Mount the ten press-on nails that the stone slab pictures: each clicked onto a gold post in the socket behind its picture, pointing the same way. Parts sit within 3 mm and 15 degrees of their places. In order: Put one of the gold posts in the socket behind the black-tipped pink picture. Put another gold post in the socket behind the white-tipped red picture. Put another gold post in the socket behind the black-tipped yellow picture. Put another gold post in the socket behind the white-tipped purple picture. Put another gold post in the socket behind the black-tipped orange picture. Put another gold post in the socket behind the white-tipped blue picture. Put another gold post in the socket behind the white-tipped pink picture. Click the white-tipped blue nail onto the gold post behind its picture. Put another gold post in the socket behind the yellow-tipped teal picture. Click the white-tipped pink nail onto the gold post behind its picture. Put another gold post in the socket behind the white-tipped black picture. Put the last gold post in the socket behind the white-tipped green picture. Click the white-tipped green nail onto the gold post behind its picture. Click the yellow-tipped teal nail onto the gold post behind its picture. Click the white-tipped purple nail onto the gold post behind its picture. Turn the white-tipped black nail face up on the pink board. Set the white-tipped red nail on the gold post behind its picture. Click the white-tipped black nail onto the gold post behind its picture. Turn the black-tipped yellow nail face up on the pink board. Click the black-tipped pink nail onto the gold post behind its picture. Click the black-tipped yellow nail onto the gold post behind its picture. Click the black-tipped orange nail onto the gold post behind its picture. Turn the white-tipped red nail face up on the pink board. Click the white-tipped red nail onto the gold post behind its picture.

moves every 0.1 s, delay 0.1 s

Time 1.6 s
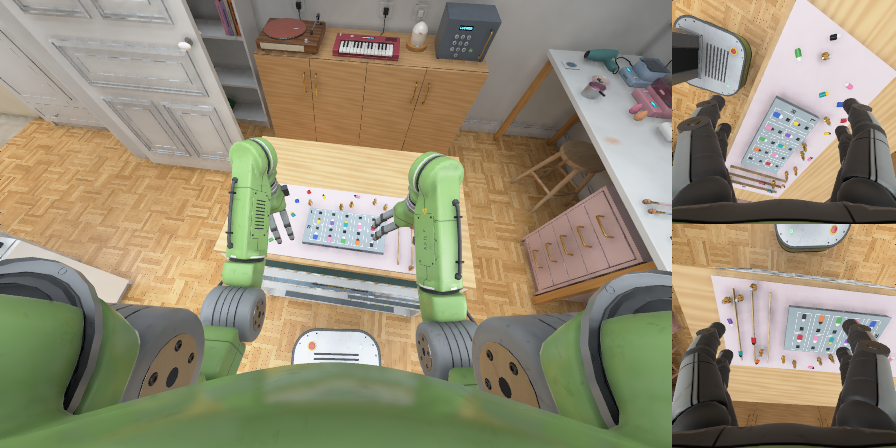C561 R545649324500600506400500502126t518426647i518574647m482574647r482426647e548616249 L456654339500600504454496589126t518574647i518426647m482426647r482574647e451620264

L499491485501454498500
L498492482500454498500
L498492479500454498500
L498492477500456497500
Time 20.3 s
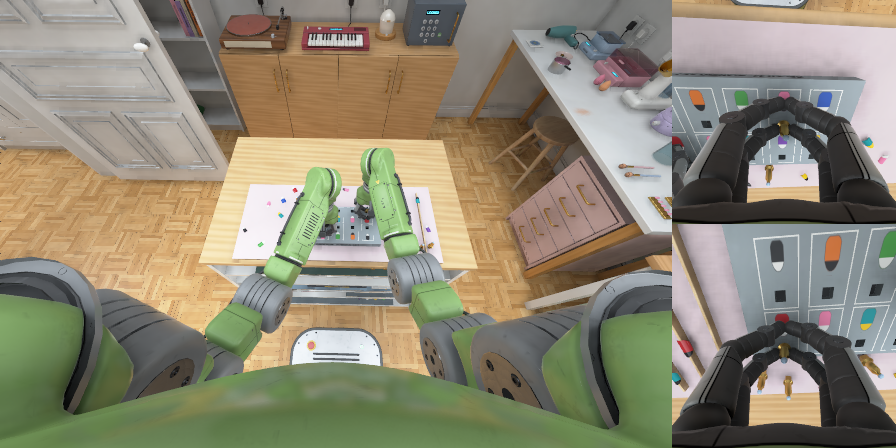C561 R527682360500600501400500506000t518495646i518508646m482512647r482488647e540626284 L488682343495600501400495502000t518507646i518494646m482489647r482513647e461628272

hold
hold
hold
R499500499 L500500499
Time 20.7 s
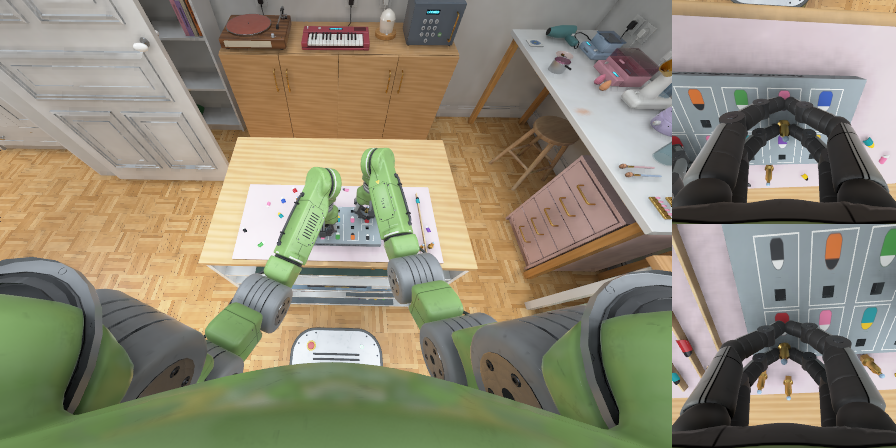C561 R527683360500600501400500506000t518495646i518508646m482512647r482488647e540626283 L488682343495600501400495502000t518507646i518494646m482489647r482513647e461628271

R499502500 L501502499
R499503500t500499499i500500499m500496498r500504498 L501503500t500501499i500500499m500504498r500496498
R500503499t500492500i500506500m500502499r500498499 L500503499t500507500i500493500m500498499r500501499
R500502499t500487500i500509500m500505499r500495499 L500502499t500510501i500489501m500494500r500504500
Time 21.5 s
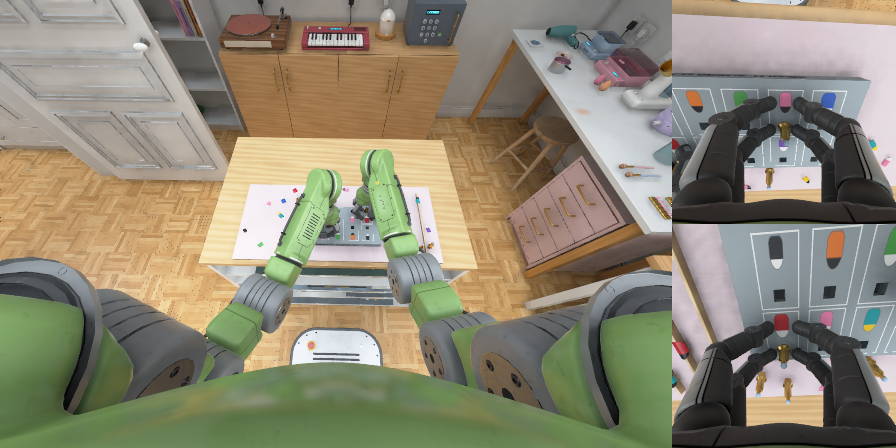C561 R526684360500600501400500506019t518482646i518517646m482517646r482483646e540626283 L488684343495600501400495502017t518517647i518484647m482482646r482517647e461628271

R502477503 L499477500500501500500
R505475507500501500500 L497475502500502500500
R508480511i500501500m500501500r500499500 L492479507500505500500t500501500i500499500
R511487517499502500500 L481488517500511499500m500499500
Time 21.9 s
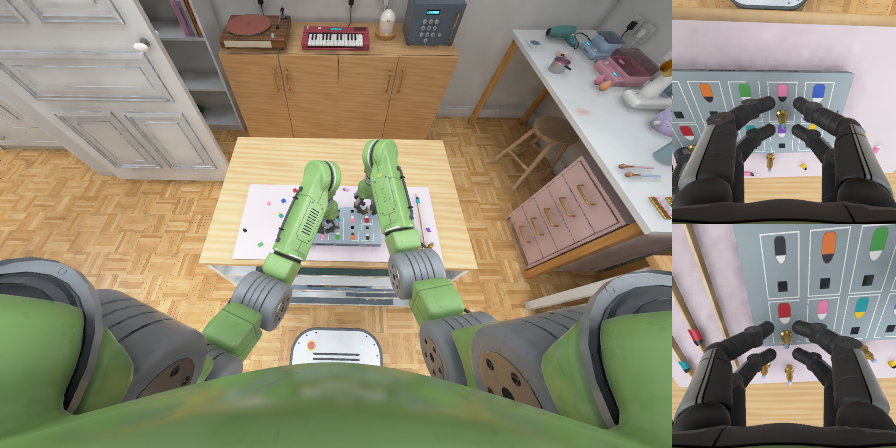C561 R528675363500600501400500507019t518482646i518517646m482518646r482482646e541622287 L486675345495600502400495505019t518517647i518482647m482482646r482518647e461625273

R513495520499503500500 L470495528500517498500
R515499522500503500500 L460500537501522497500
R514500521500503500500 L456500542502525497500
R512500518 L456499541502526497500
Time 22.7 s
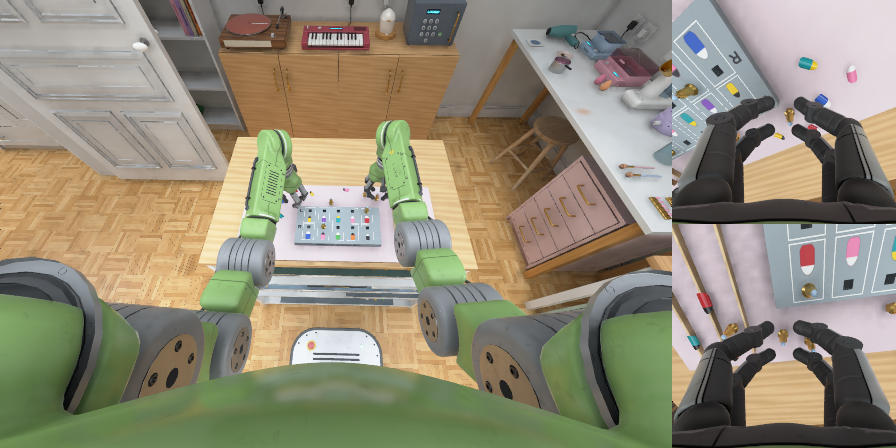C561 R537677376500600499401500513020t518482646i518518646m482518647r482481646e544616299 L460676370503600504417501556021t518518647i518482647m482481646r482518647e453618290

L497503502501502500500
hold
L501499498
hold
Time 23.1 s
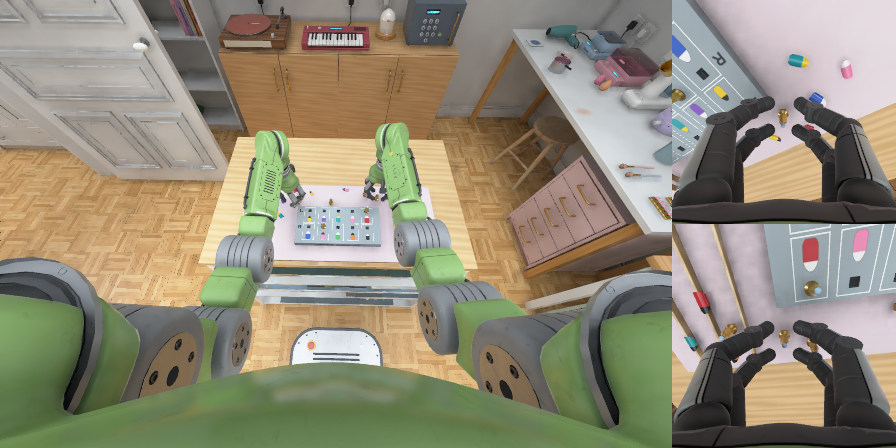C561 R537677376501600500401500513020t518482646i518518646m482518647r482481646e543616299 L459677371503600505419500558021t518518647i518482647m482481646r482518647e452618291

hold
hold
R500512498 L499499500500510502500
R501524498500499500500 L499499502500521504500
R501525497 L499499505500533505500
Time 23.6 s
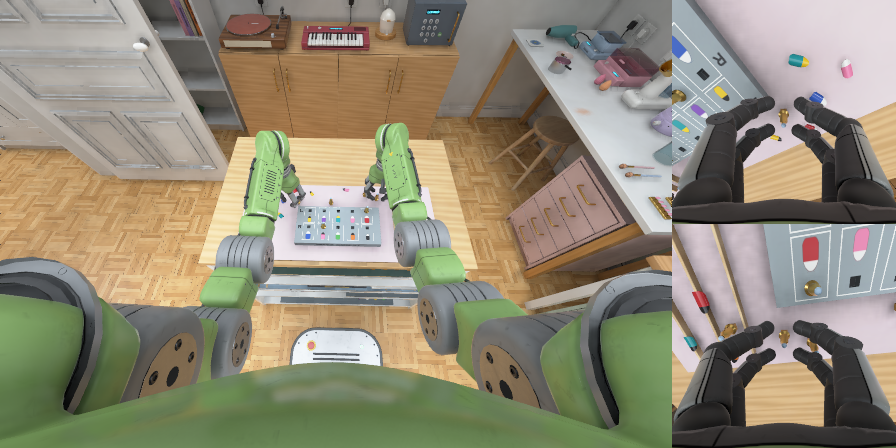C561 R537681376501600500401501513020t518482646i518518646m482518647r482481646e543617299 L459677372502600504424499565021t518518647i518482647m482481646r482518647e453617292

R501514499t500502500i500498500m500497500r500502500 L499498507500540506500
R500506499t500504500i500496500m500495500r500505500 L499497508500543507500
R500502498 L500497507499544508500
Rt500504500i500496500m500495500r500505500 L502497507498544508500
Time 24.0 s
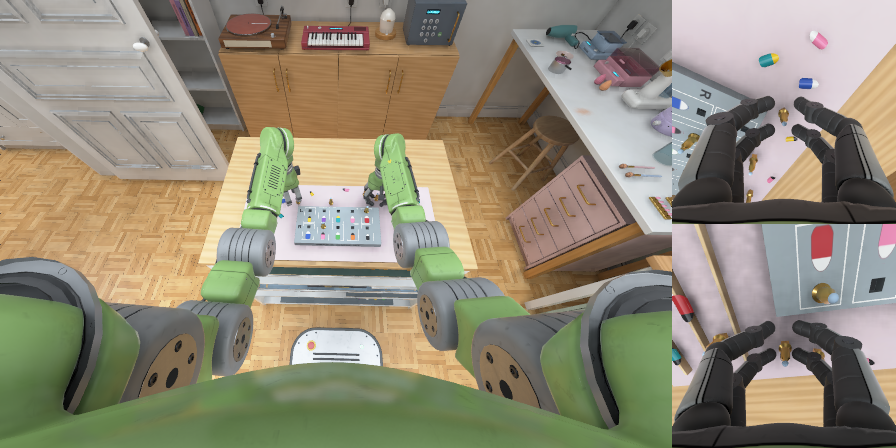C561 R538687376501600500401501512015t518485646i518516646m482515647r482484646e543618299 L458676375496600504470495595021t518518647i518482647m482481646r482518647e454614295

R500499498t500504500i500496500m500495500r500505500 L503500507497543508500e507486511
Rt500504500i500496500m500495500r500505500 L503513507497537506500
Rt500504501i500496501m500499500r500500499 L503526505497529505500
R500496499500499500500t500504500i500496500m500500499r500500499 L501526501499516503500
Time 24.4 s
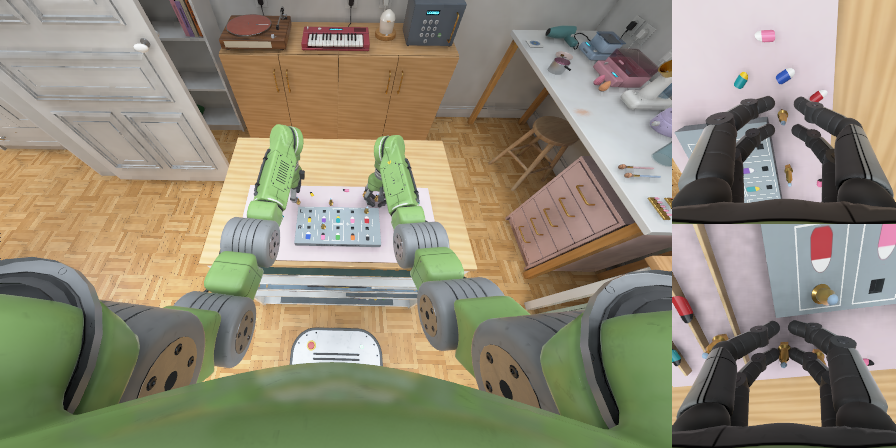C561 R537688376500600500401500512006t518489646i518512646m482513647r482487647e543618299 L459681378488599504526499597021t518518647i518482647m482481646r482518647e457612299

R500490499t500504500i500495500 L500515500500506501500t500496500i500503500m500502500r500496500
R500484498t500505500i500494500 L500506498t500494500i500505500m500505500r500494500
R500481498t500501499i500498499m500496499r500502499 L500502498t500494500i500505500
R500485499t500503498i500494497m500491497r500507498 Lt500494500i500506500m500505500r500494500
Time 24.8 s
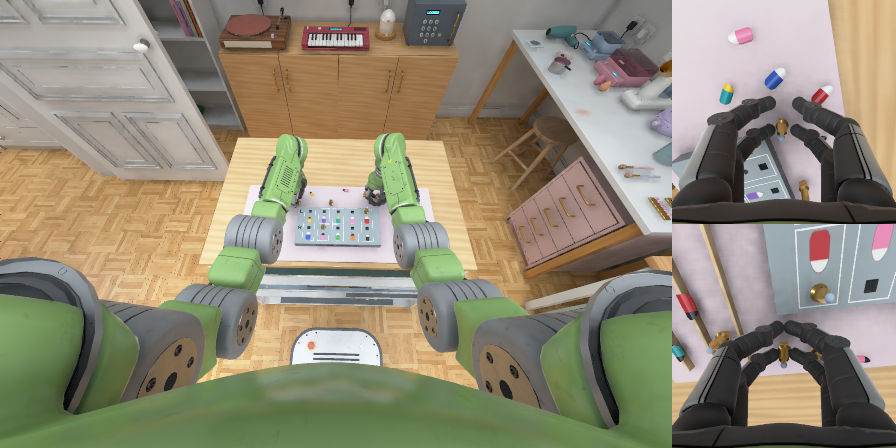C561 R537683376500600500401500511000t518494647i518507647m482513647r482487646e543618298 L459687378487599504535501594013t518514647i518485647m482484646r482514647e457613299

Ri500495497m500493498r500506498 Lt500494500i500506500m500505500r500494500
Rt500502499i500497498m500495498r500505498 Lt500494500i500506500m500502500r500497500
L500499499t500495500i500506500m500500499r500499499
L500495499t500498499i500503499m500502499r500496498
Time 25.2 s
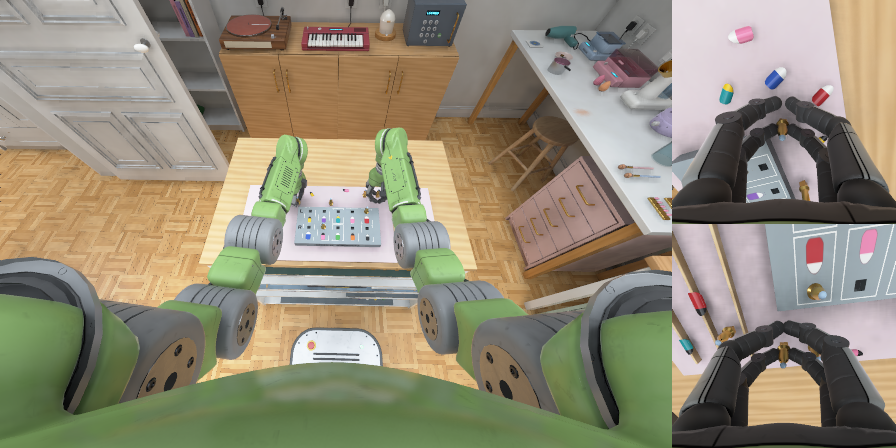C561 R537681376500600500401500511000t518494646i518507646m482511646r482487646e543617299 L459687379487599505535500594000t518507647i518491647m482486647r482511648e457613300

L500490498t500497498i500505498m500508498r500491497
Rr500504499 L500484498t500493496i500510495m500513496r500486495
L500482498t500494497i500508496m500512496r500488496
L500486499t500498499i500503498m500507497r500493497
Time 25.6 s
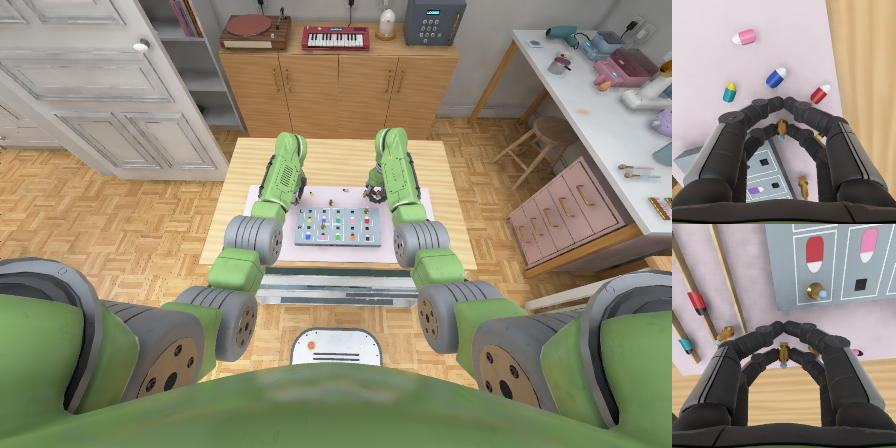C561 R537681376500600500401500511000t518494646i518507646m482511646r482487646e543617298 L459683378487599505535500594000t518505646i518493646m482486647r482510647e457612299

Lt500498499
hold
Lt500498499m500507498
hold
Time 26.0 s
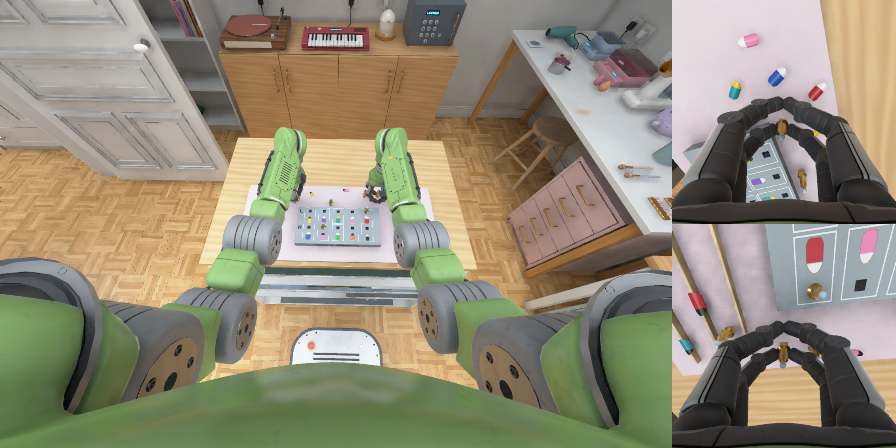C561 R537681376500600500401500511000t518494646i518507646m482511646r482487646e543617298 L459680378487599505535500594000t518505646i518493646m482486647r482510647e457611299

R500496498 L500496498501499500500
R498485497501500501500 L501486497501494499500
R496478496 L504479494502485497500
R493483494502499501500 L506484491503474494500
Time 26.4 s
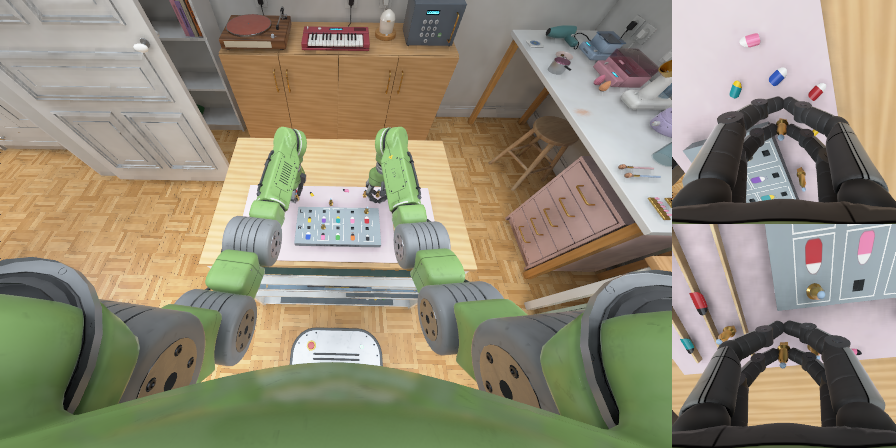C561 R537678375500600501401500512000t518494646i518507646m482511646r482487646e543617297 L459677378488599505530499595000t518506646i518493646m482486647r482510647e457611297

R490494490503498501500 L509495487503464492500
R486499488504498502500 L510499486502458491500
R482499486505498503500 L511499486501456491500
R479499483506497504500 L511500485500456491500
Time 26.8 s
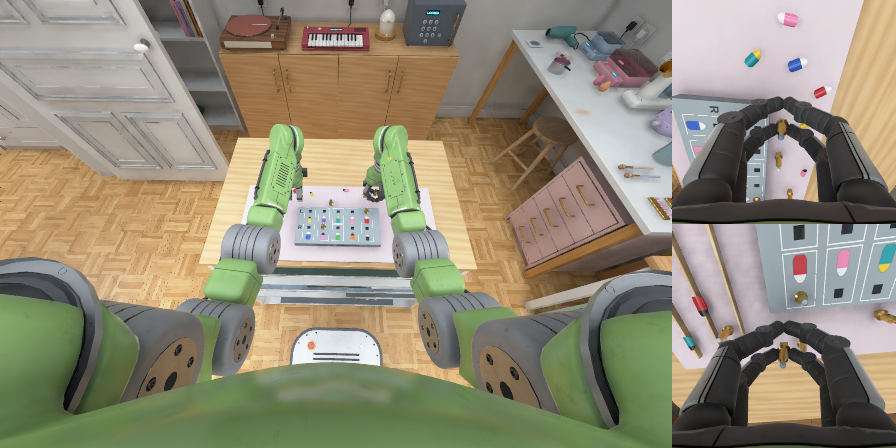C561 R533675373498600504400498509000t518494646i518507646m482511646r482487646e543620293 L463675374495600505486494599000t518506646i518493646m482486647r482510647e456614294

R477500480506497504500 L511500485500456491500
R476500479507496504500 L511499485499455491500
R477499480507497503500 L511499485497455491500
R479500482506497503500 L511499485496456491500
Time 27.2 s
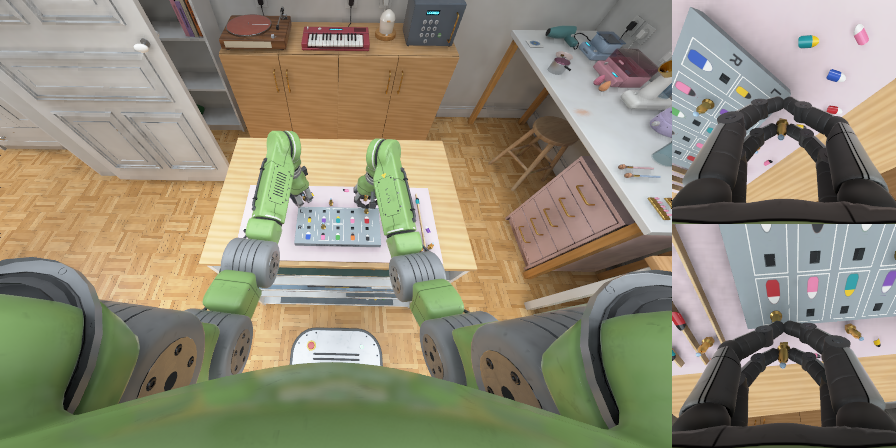C561 R524675366493599513400492505000t518494646i518507646m482511646r482487646e541626282 L468675368505600505430500572000t518506646i518493646m482486647r482510647e455619289

R482502486505497503500 L511502486495456490500
R486509489504498503500 L510508487494458491500
R489514491503499502500 L509513488493463492500
R493517493502499501500 L507515491495472494500
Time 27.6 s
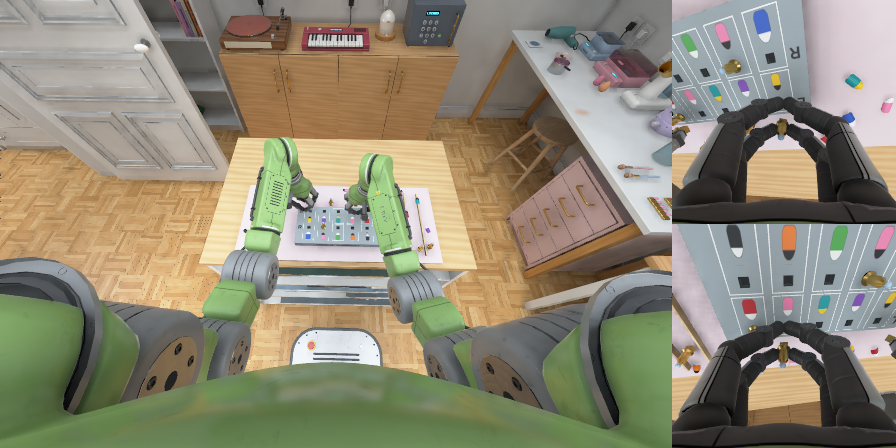C561 R516676361488597521401488500000t518494646i518507646m482511646r482487646e541631274 L472676363515599504403514518000t518506646i518493646m482486647r482510647e454624284

R496512496502499501500 L505512494497483496500
R499507498 L502507496499492498500
R500502499 L501502498
hold
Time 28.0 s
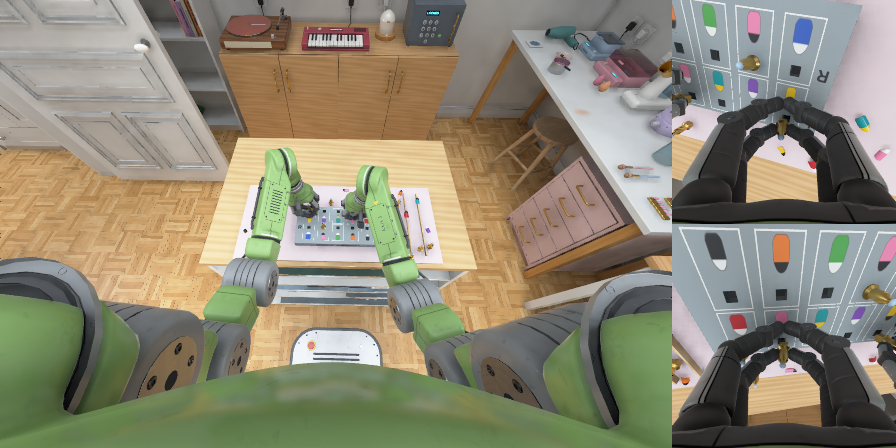C561 R514682359487597523401487499000t518494646i518507646m482511646r482487646e541633271 L475681361520598504403520489000t518506646i518493646m482486647r482510647e454627281

hold
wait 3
R500501498 L499498499
R500503498
R501503496 L499500499
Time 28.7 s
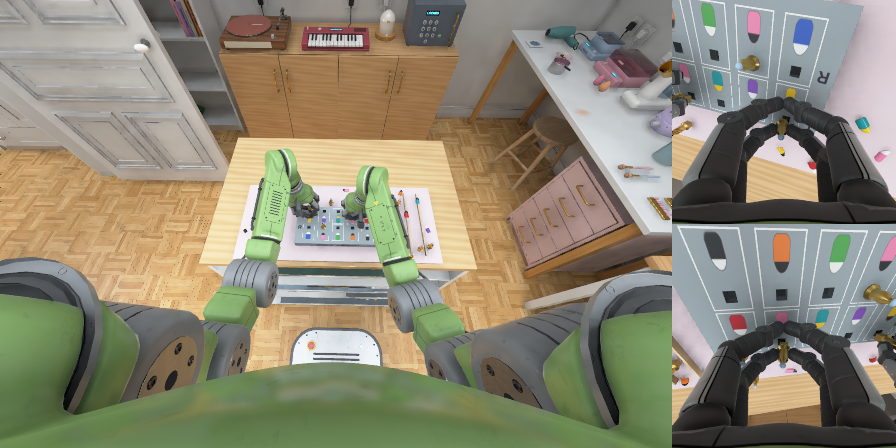C561 R514682359487597522401487499000t518494646i518507646m482511646r482487646e541634270 L474681361520598504403520489000t518506646i518493646m482486647r482510647e454627281

R502501495 L500503498
R503500495 L499503497
R504500496499500499500 L498502495
R502499499495501496500 L497500495
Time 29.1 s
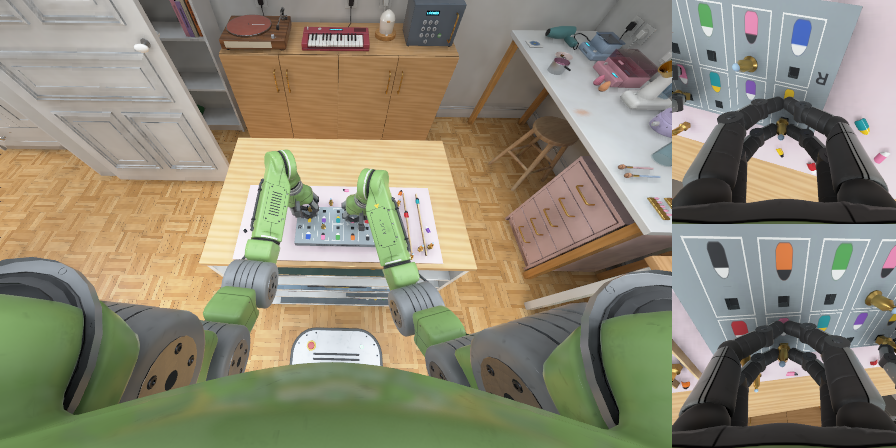C561 R515683357487597522401487499000t518494646i518507646m482511646r482487646e541634269 L474682360520598504403520489000t518506646i518493646m482486647r482510647e453628280

R499499502490502492500 L497499496499499501500
R496500504487501489500 L499500499494499505500
R495500505487501489500 L501500503489499509500
R497501504491501493500 L504500505487499511500
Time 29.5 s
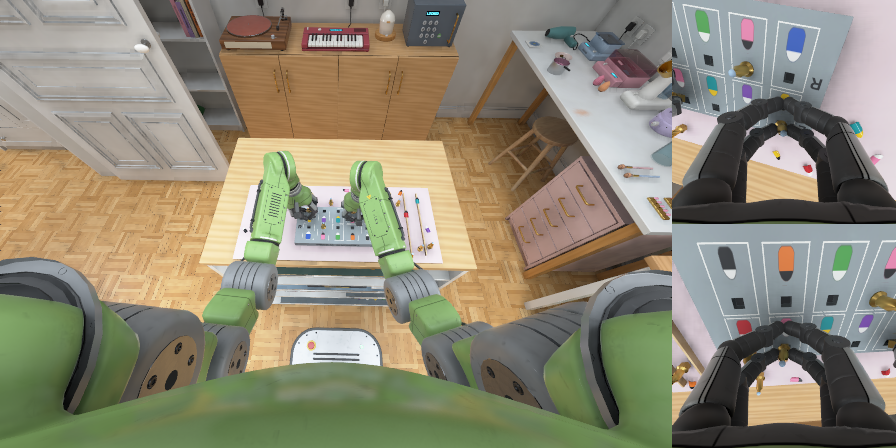C561 R515683359498600509400498501000t518494646i518507646m482511646r482487646e537628281 L473682360516599500402516487000t518506646i518493646m482486647r482510647e455625285

R498501503 L505501505488499511500
L504500503492500507500
L503499501497500503500
L501499500
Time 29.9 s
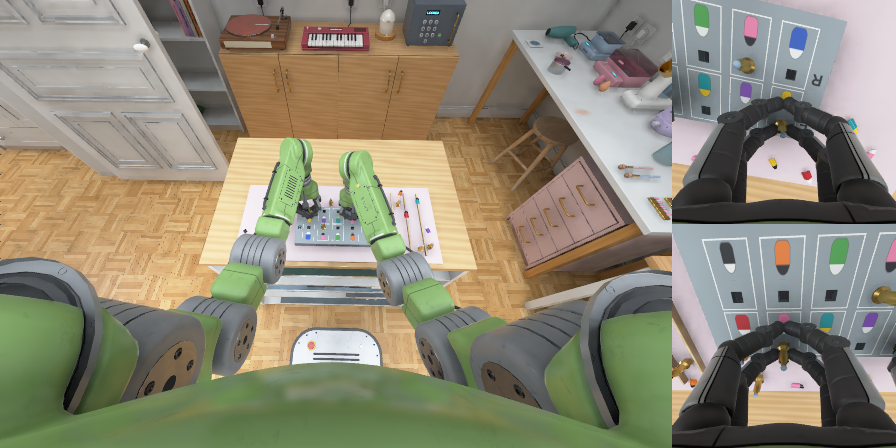C561 R514683359503600504400503502000t518494646i518507646m482511646r482487646e535626283 L474683360504599486401502485000t518506646i518493646m482486647r482509647e458620293

hold
R500501499
hold
hold
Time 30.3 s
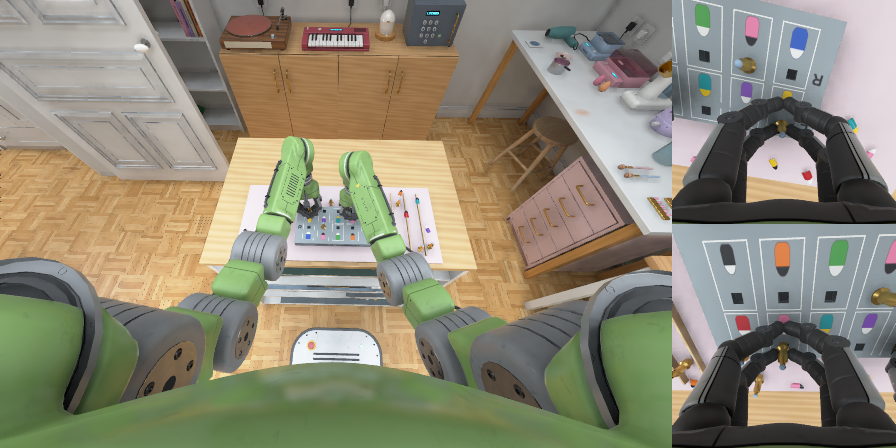C561 R514683359503600504400503502000t518494646i518507646m482511646r482487646e535626283 L475683361504599486401502485000t518506646i518493646m482486647r482509647e459619294

hold
hold
R500498499
R500495499
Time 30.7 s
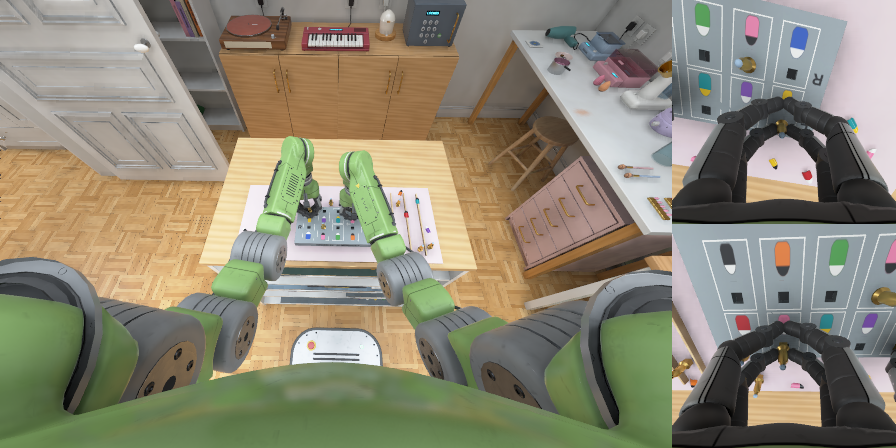C561 R514683359503600504400503502000t518494646i518507646m482511646r482487646e535626283 L475683361504599486401502485000t518506646i518493646m482486647r482509647e459619294

R500492499
R500489501r500505498
R501484508
R501483517
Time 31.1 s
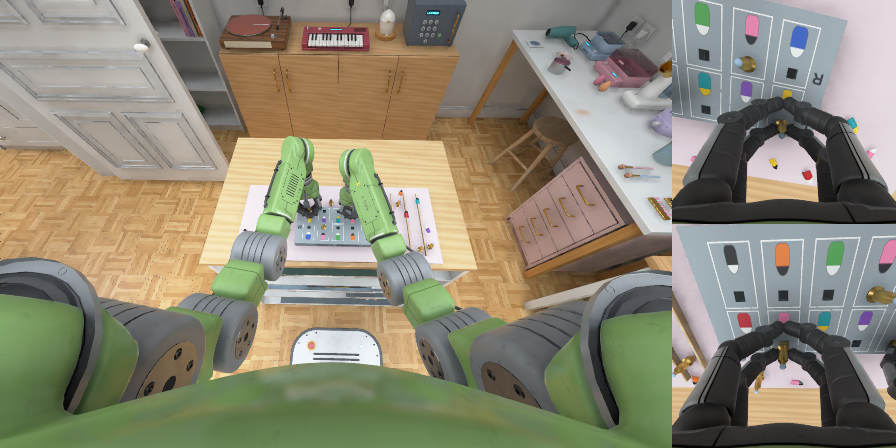C561 R514680360502600504400502502000t518494646i518507646m482511646r482487646e535625284 L475683361504599486401502485000t518506646i518493646m482486647r482509647e459619293

R502498532502499500500
R502517541
R502523535502500500500
R501517522502500500500
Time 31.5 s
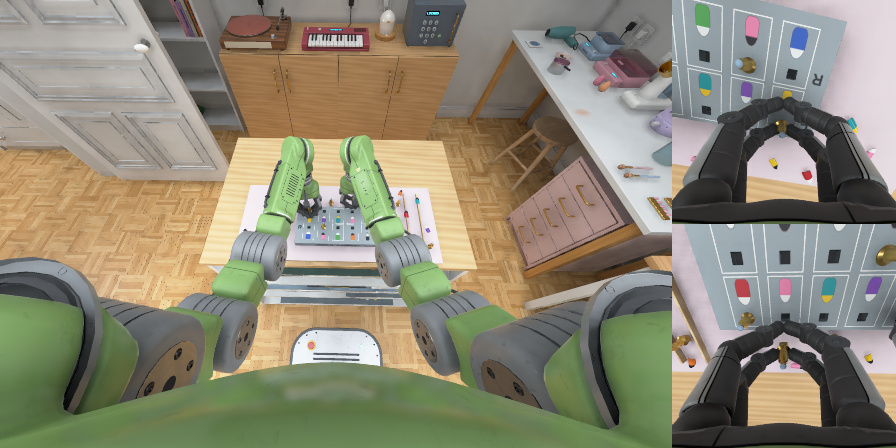C561 R515681373503600505400503501000t518494646i518507646m482511646r482487646e533618297 L475682361504599486401502485000t518506646i518493646m482486647r482509647e459619294

R501513508
R500509501
R500508498
R500505498
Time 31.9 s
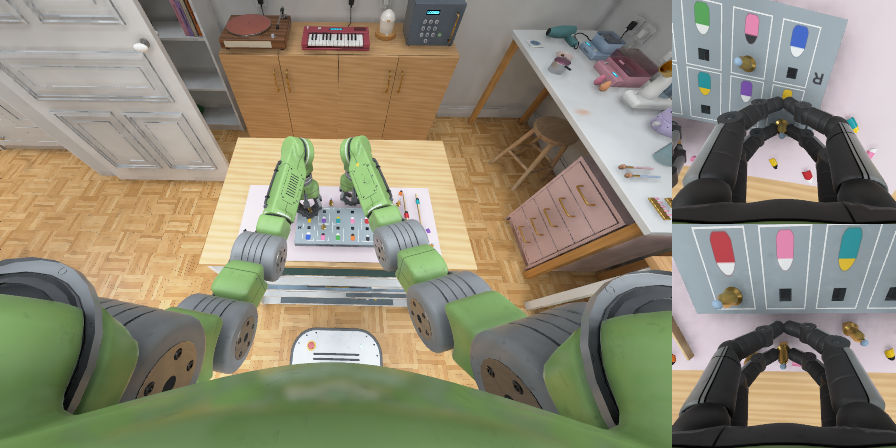C561 R515687377503600506400503501000t518494646i518507646m482511646r482487646e533618298 L475683361504599486401502485000t518506646i518493646m482486647r482509647e459620293

R500503499
R500501499
Rt500498500i500500499m500498500r500503499
Rt500493500i500507500m500503500r500498499
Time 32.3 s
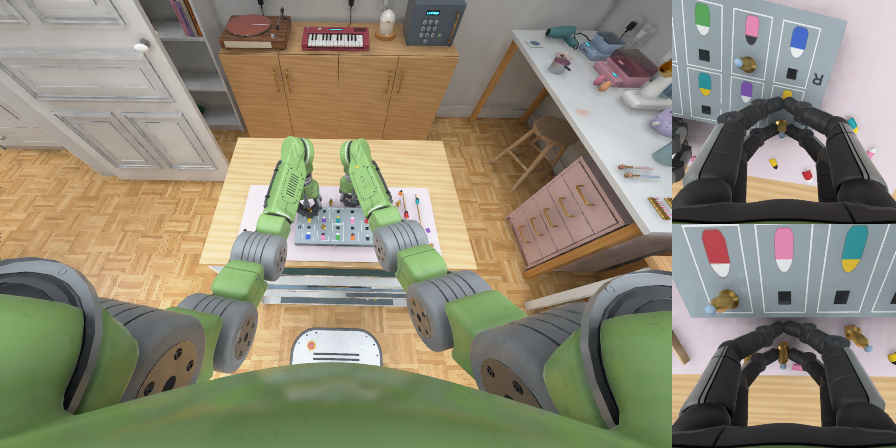C561 R515688377503600506400503501000t518494646i518507646m482511646r482487646e533618298 L475683361504599486401502485000t518506646i518493646m482486647r482509647e459619293

Rt500489501i500511501m500506500r500495500
R501499499m500507500
hold
Rt500498500m500502500
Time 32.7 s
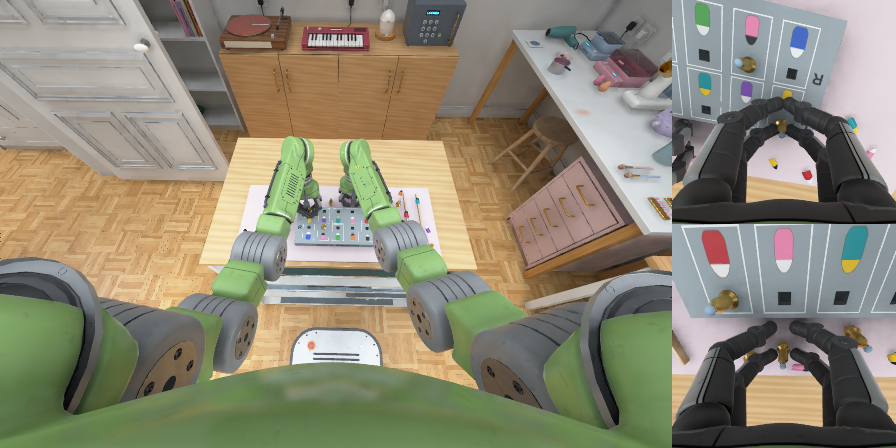C561 R515688377503600506400503501017t518483647i518516646m482517646r482483646e533618298 L475682361504599486401502485000t518506646i518493646m482486647r482509647e459620293

hold
hold
hold
hold
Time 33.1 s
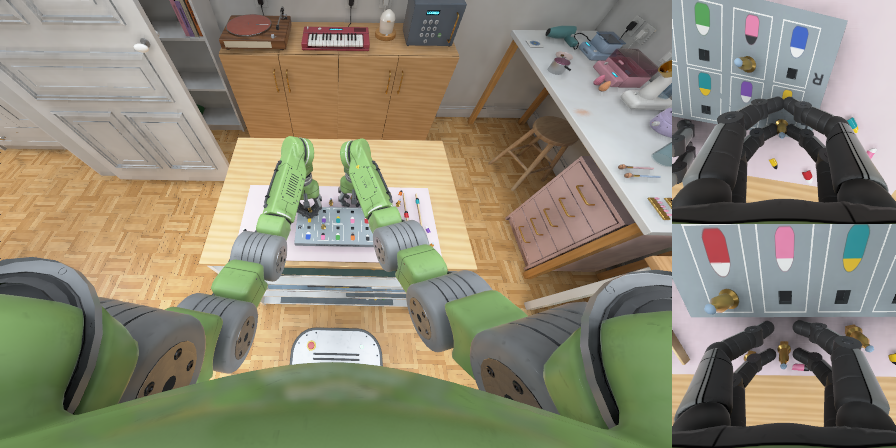C561 R515688377503600506400503501020t518482647i518518647m482518646r482482646e533618298 L475683361504599486401502485000t518506646i518493646m482486647r482509647e459620293

hold
hold
R500498499
R500496499
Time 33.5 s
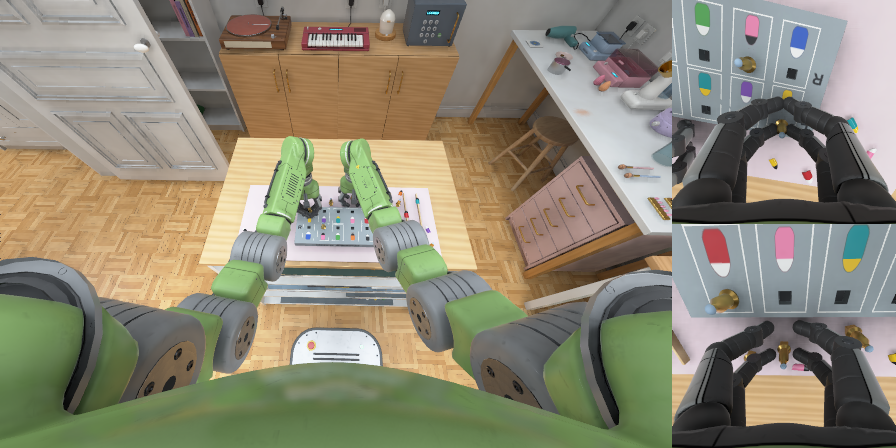C561 R515688377503600506400503501020t518482647i518518647m482518646r482482646e533618298 L475683361504599486401502485000t518506646i518493646m482486647r482509647e459620293

R500491499
R500486498
R500480498
R500477498
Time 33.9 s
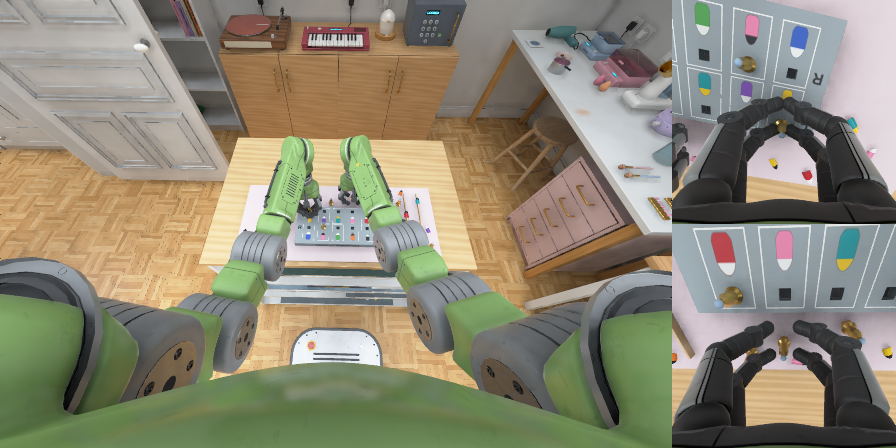C561 R515683377503600506400503501020t518482647i518518647m482518646r482482646e533617298 L475683361504599486401502485000t518506646i518493646m482486647r482509647e459620293

R501483499
hold
hold
hold
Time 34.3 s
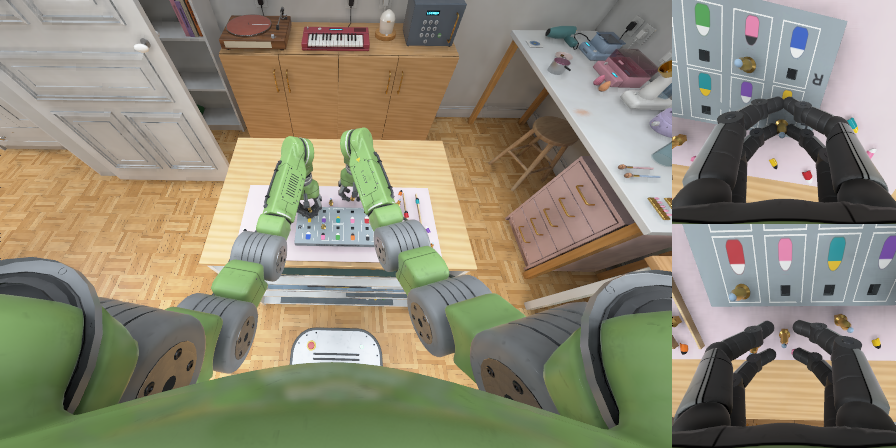C561 R515679377503600506400503501020t518482647i518518647m482518646r482482646e533617298 L475683361504599486401502485000t518506646i518493646m482486647r482509647e459620293

hold
R500499498
hold
hold
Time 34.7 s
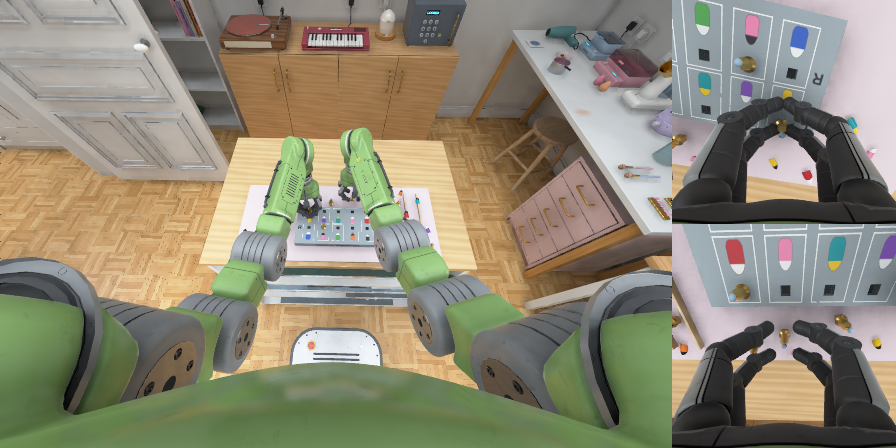C561 R515679377503600506400503501020t518482647i518518647m482518646r482482646e533617298 L475683361504599486401502485000t518506646i518493646m482486647r482509647e459620293

hold
R502498499500502500500 L501501499
R503497499500504500500 L501502499
R506497499500507501500 L501503499t500501500i500500499m500505498r500497498
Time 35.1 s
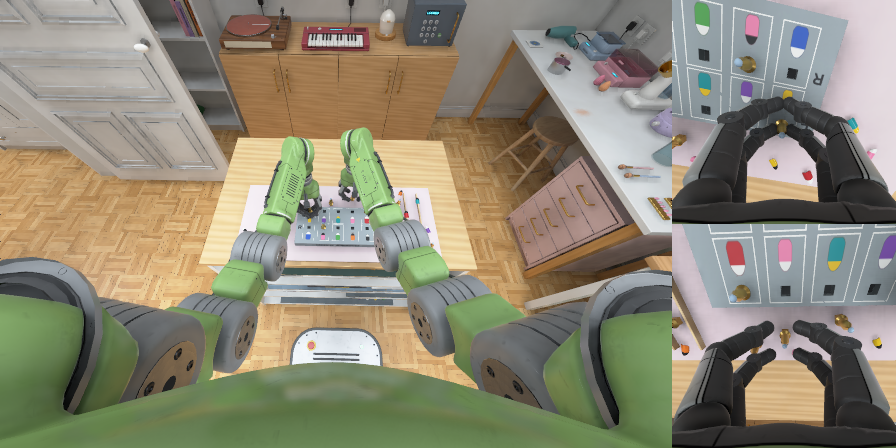C561 R515679377503600506400503503020t518482647i518518647m482518646r482482646e533617298 L475683361504599486401502485000t518506646i518493646m482486647r482509647e459620293

R510498498500510501500 L500502499t500507500i500494500m500500499r500503499
R514499498500515501500 L500501499t500511501i500491501m500497500r500507500
R517499498500519501500 Li500491501m500497499r500508500
R520499498500523502500 L500499499t500506500m500497499
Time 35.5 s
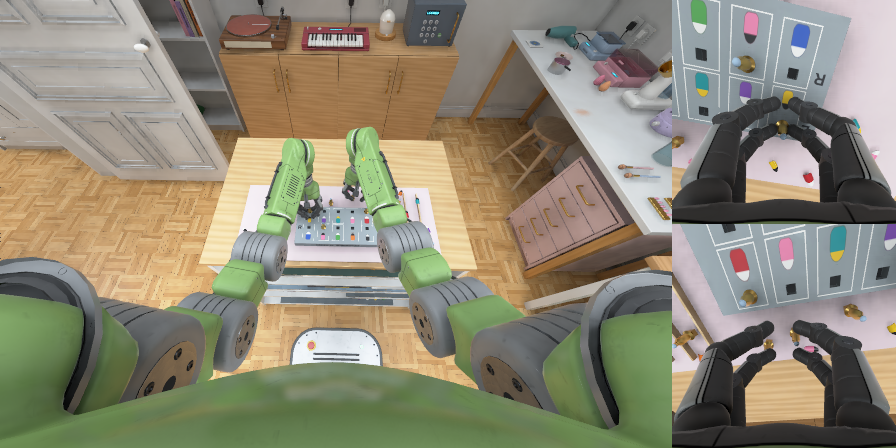C561 R520678377502600505403501524020t518482647i518518647m482518646r482482646e536618297 L475684361504599486401502485014t518515647i518485646m482484647r482515647e459620293

R523499498500526502500 L500496500500501500500m500498500r500503500
R525499497499528502500 L502486501501506499500m500499500
R526499497499530502500 L504477502501514498500
R527499498499531501500 L506475504502526497500
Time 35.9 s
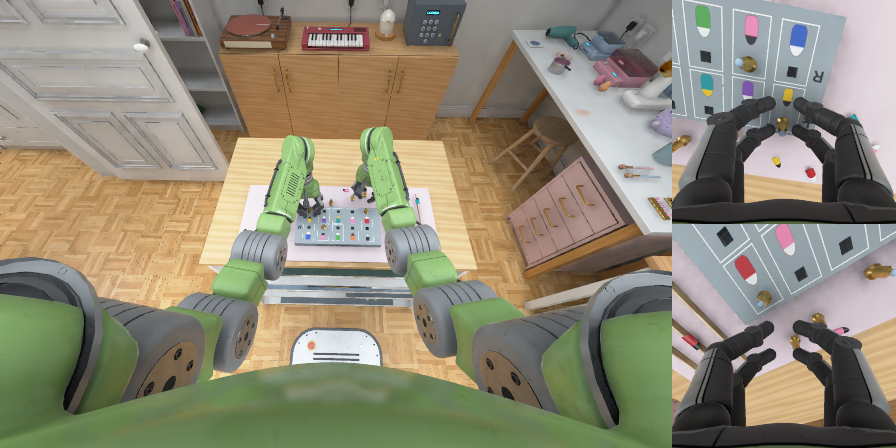C561 R530678376501600504419499559020t518482647i518518647m482518646r482482646e540619297 L476679362504599486400503494019t518518646i518483647m482482646r482518647e459618294

R528499498499531501500 L507481506503537496500t500501500i500499500
R527499498499530501500 L508489508503543495500
R526500497499530501500 L509496508503545495500
R525499498499529501500 L510498509504546496500
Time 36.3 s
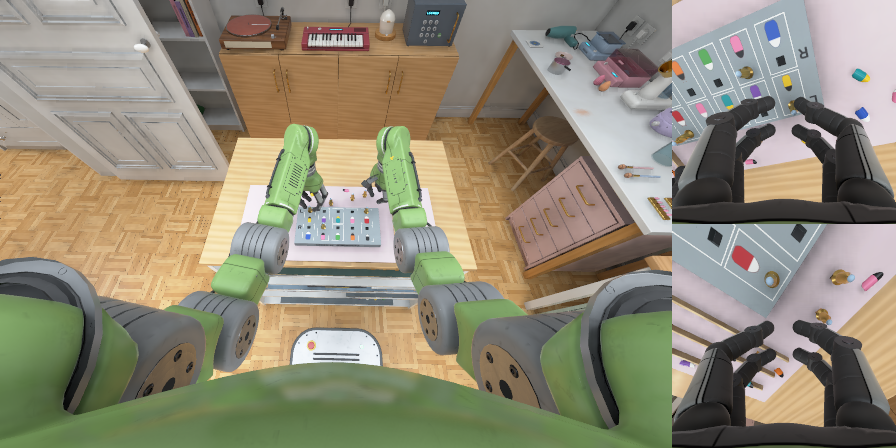C561 R541678375501600502452499588020t518482647i518518647m482518646r482482646e545620297 L479674365503599488413508549021t518518646i518482647m482482646r482518647e461613297

R524499498499528501500 L510499508504546496500
R522499498500525500500 L509498508504546496500
R519499498500521500500 L509499508503546496500
R514499498499517500500 L509499508503546497500
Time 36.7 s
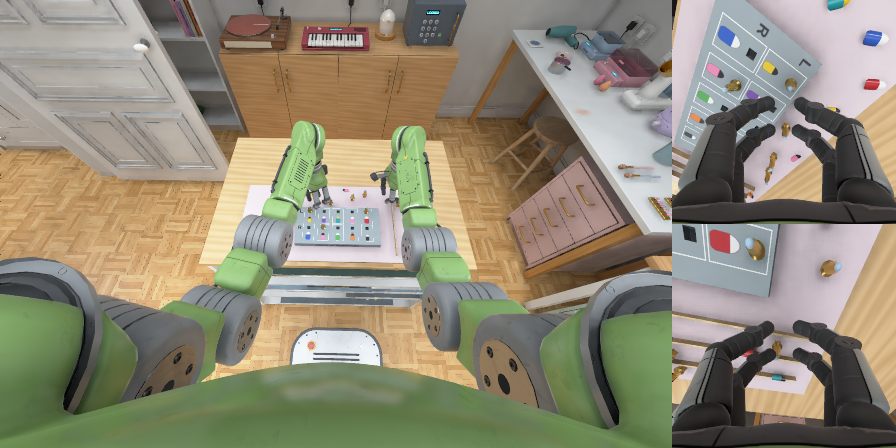C561 R550678375500600501486499599020t518482647i518518647m482518646r482482646e549620297 L483674369502600491461509592021t518518646i518482647m482482646r482518647e463610299

R511499498499513500500 L509499509503546497500
R507500498500509500500 L509499508503546497500
R505499499500505500500e501501501 L509499508503546497500e506484508
L509499508503547498500e506484508
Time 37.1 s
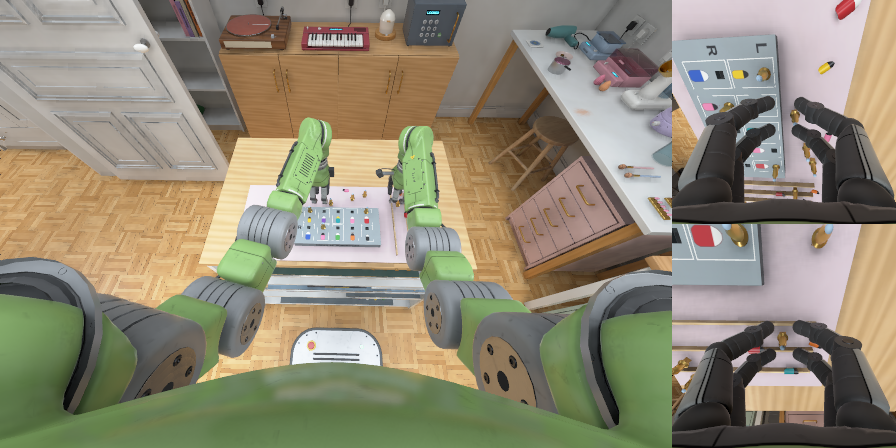C561 R553679375500600500500500600020t518482647i518518647m482518646r482482646e550620297 L486674372501600493517506598021t518518646i518482647m482482646r482518647e465607301

Re500500503 L509499508504547498500e507486509
R499500498500500500500 L509499508503546499500e506494508
L509499508503546499500e506497508
Re500501502 L509501508502545499500e506497509
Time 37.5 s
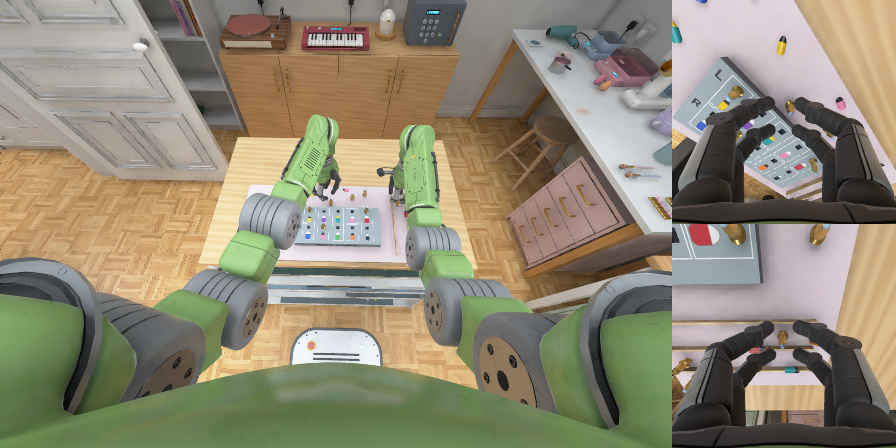C561 R554677375500600500501500600020t518482647i518518647m482518646r482482646e550621297 L490673377500600497580502561021t518518646i518482647m482482646r482518647e468601305

R500498499e500491503 L508504507502542499500e506500508
Re500491502 L506508505502533500500e505503507
L504511503502522500500e503503505
L501508501501511500500e502500504
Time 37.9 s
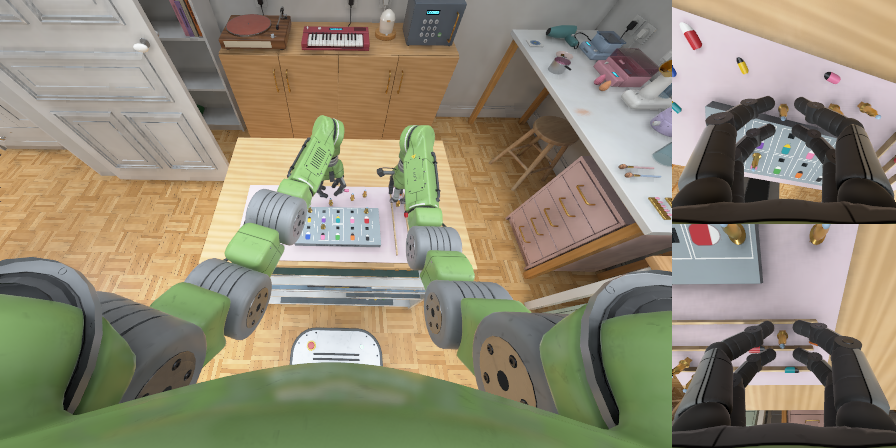C561 R554678375500600500501500600020t518482647i518518647m482518646r482482646e550620297 L493677380500600499599501517021t518518646i518482647m482482646r482518647e470602307

Le500499502
hold
hold
hold
hold
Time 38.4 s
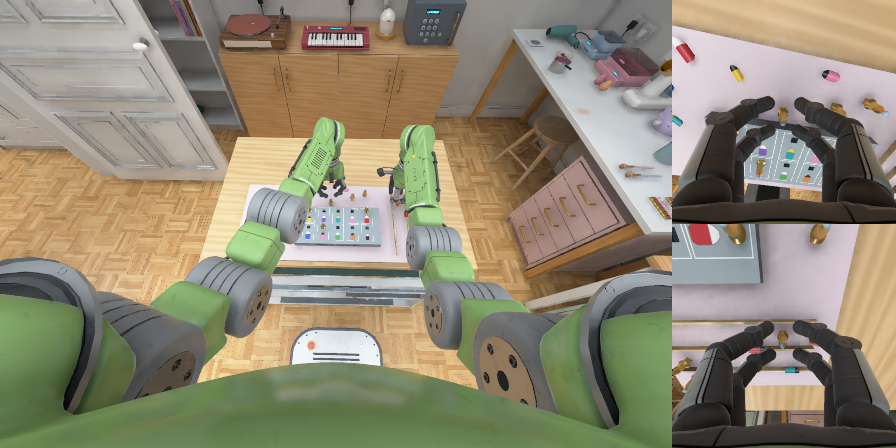C561 R554678375500600500501500600020t518482647i518518647m482518646r482482646e550620297 L493678380500600500599500514021t518518646i518482647m482482646r482518647e470602307

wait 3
L499499498
hold
hold
R499512498 L498511497500497500500
R499523497 L497523497500495500500
R499524496 L497524497500495500500
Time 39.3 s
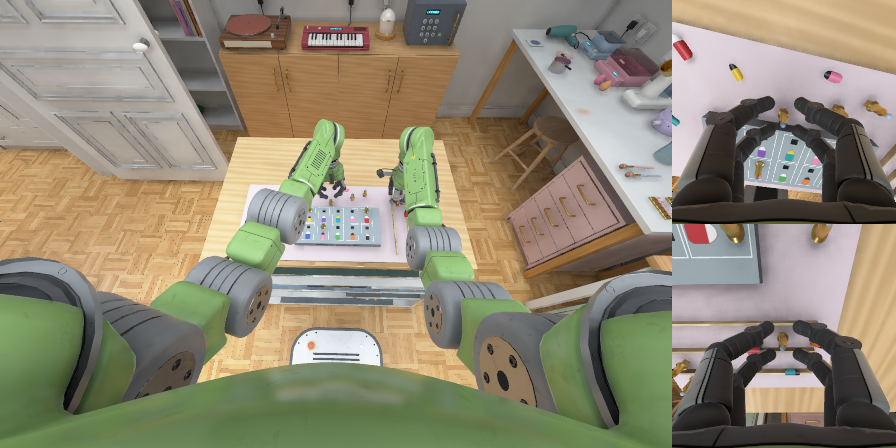C561 R554683374500600499501501600020t518482647i518518647m482518646r482482646e550621297 L493682380500600499598501518021t518518646i518482647m482482646r482518647e470603308

R500514498t500503500i500497500m500498500r500502500 L499514499t500498500i500503500m500502500r500497500
R500507498t500505500i500495500m500496500r500504500 L499506498t500496500i500505500m500504500r500495500
Rt500505500i500495500 Lt500496500i500505500m500504500
Rt500505500i500495500m500496500r500504500 Lt500496500i500505500m500504500r500495500
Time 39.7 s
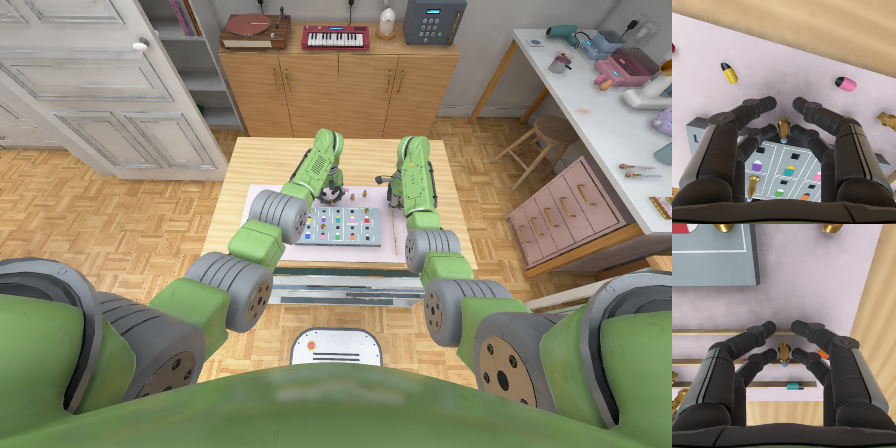C561 R554687374500600500501500600013t518485647i518515647m482516646r482484646e550622296 L493686379500600499598500520015t518516646i518485647m482484646r482515647e470604308

Rt500505500i500495500m500496500r500504500 Lt500496500i500505500m500504500r500495500
Rt500505500i500495500m500496500r500504500 L500499499t500496500i500505500m500505500r500495500
Rt500505500i500495500m500496500r500504500 Lt500496500i500505500m500499500r500500499
Rt500505500i500495500m500501500r500499500 Lt500496501i500505500m500500499
